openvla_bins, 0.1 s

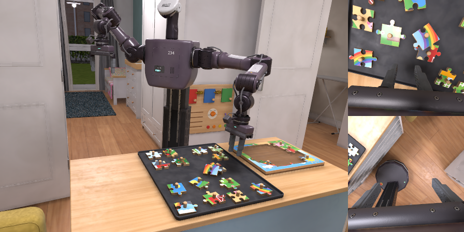R -365 -237 1323, -5 96 28, -93 -14 33, 110. L 254 145 1072, -11 96 25, -53 -27 80, 36. Base. Camera 547, 5 -96 -28

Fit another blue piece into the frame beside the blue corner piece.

128 128 128 128 128 128 255 112 132 130 132 145 126 83 128 128 128
